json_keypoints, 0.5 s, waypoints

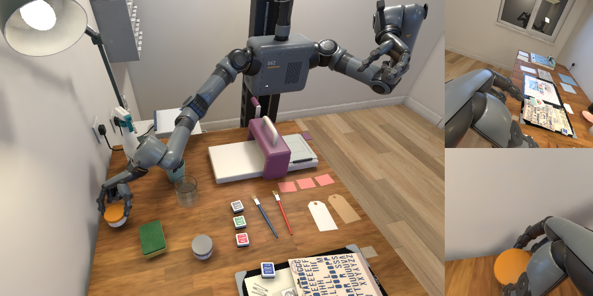R 627 -743 811, 59 -18 -79, -40 -91 -8, 35, tips 16 11 124, 27 80 125, 6 45 63, -13 42 57. L 567 62 1145, 32 -76 -56, -92 -38 0, 43, tips 17 -5 125, 27 -86 126, 6 -43 74, -13 -40 65. Camera 1111 -514 1446, -73 16 -67, 22 98 0
{"right": {"points": [555.7, -720.7, 904.9, 637.5, -717.5, 812.9, 615.5, -768.2, 808.3], "thumb": [15.7, 10.7, 123.8], "index": [26.6, 80.0, 124.8], "middle": [5.6, 45.3, 63.4], "ring": [-13.5, 42.0, 57.1]}, "left": {"points": [528.7, 153.6, 1212.8, 537.4, 49.8, 1145.3, 596.0, 74.0, 1145.4], "thumb": [17.0, -4.7, 125.3], "index": [27.1, -85.7, 125.8], "middle": [5.6, -43.5, 74.0], "ring": [-13.1, -40.2, 65.4]}}

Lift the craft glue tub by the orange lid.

{"right": {"points": [540.7, -647.0, 970.7, 612.4, -613.5, 878.3, 615.7, -653.6, 875.1], "thumb": [18.3, 26.3, 122.6], "index": [25.6, 65.3, 122.9], "middle": [5.6, 45.3, 63.3], "ring": [-13.2, 41.2, 57.7]}, "left": {"points": [528.1, 153.8, 1213.0, 532.9, 48.4, 1145.5, 599.3, 75.8, 1145.6], "thumb": [16.9, 0.3, 123.9], "index": [27.8, -92.8, 124.8], "middle": [5.6, -43.8, 74.5], "ring": [-13.1, -40.2, 67.2]}}
